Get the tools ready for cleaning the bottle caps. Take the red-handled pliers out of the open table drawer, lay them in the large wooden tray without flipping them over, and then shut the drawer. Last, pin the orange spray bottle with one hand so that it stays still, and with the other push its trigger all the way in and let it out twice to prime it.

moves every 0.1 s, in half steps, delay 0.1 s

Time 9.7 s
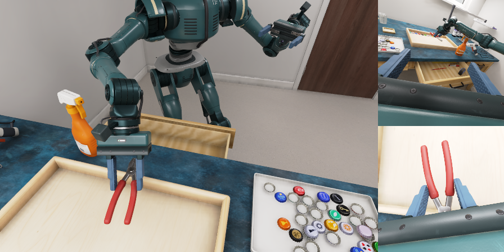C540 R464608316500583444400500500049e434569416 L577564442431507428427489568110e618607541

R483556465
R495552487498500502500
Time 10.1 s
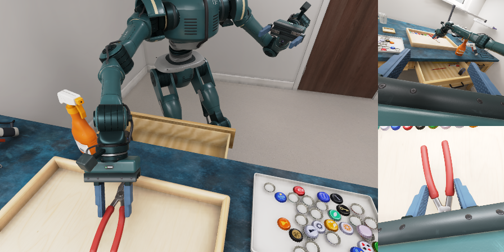C540 R459618308500581442400500500049e444571413 L577564442431507428427489568110e618607541

hold
R502498500
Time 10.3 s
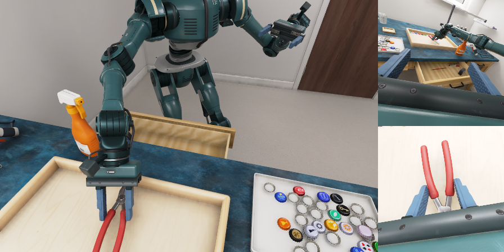C540 R459621308500581442400500500049e444572414 L577564442431507428427489568110e618607541

hold
R500500500
R500508500
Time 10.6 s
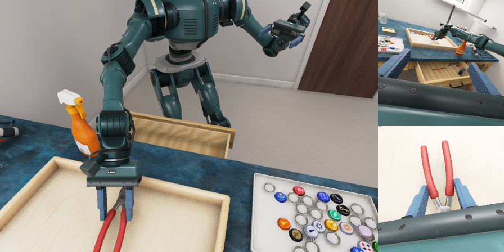C540 R459621308500581442400500500049e444572414 L577564442431507428427489568110e618607541

R500516500
R502522500
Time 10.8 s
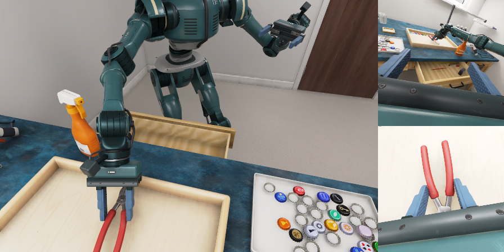C540 R459621308500581442400500500049e445572414 L577564442431507428427489568110e618607541

R502524500
R500522500
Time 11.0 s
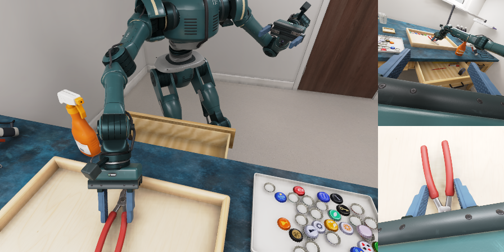C540 R459624308500581442400500500049e445573414 L577564442431507428427489568110e618607541

R500518500
R500510500
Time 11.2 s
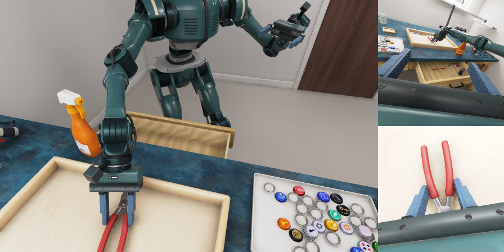C540 R459626308500581442400500500049e446574414 L577564442431507428427489568110e618607541

hold
hold
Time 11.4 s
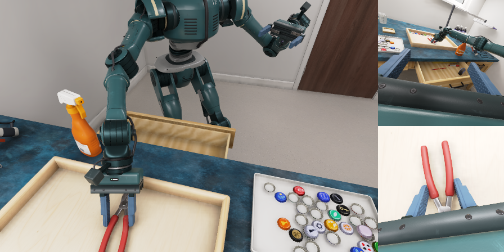C540 R459628308500581441400500500049e447575414 L577564442431507428427489568110e618607541

R500502500500500500519
hold
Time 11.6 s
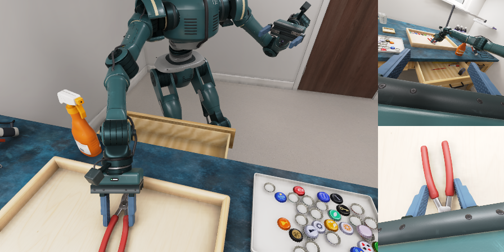C540 R459628308500581441400500500049e447575414 L577564442431507428427489568110e618607541

hold
hold
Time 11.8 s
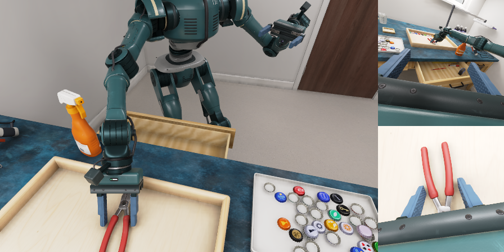C540 R459628308500581441400500500065e447575414 L577564442431507428427489568110e618607541

hold
hold
R500498500
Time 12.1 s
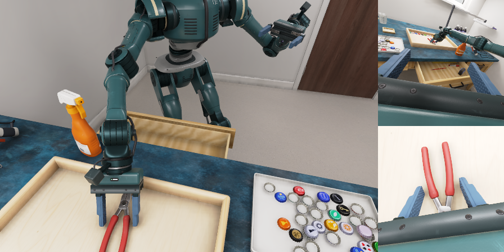C540 R459628308500581441400500500068e447575414 L577564442431507428427489568110e618607541

R500482502
R500458508
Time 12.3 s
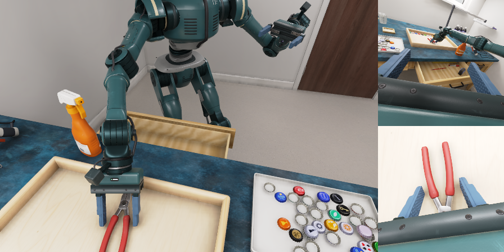C540 R460627308500581442400500500068e447575414 L577564442431507428427489568110e618607541

R501428521
R507412532500502500500
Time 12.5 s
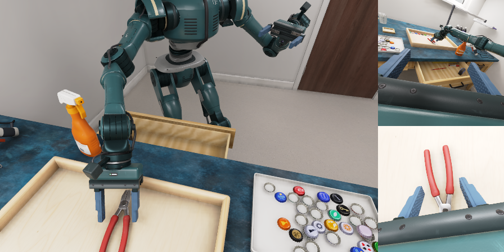C540 R460620310500581441400500500068e440573415 L577564442431507428427489568110e618607541

R520426554500504500500
R534454575500504500500
